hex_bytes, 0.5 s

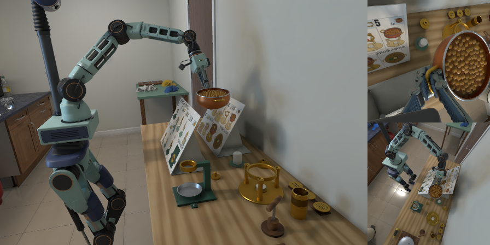R 107 231 1118, 27 90 -35, 16 -40 -90, 4. Base. Camera 565, -2 31 95, 100 6 0

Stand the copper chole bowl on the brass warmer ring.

800800800800800800FFF8B73D8800
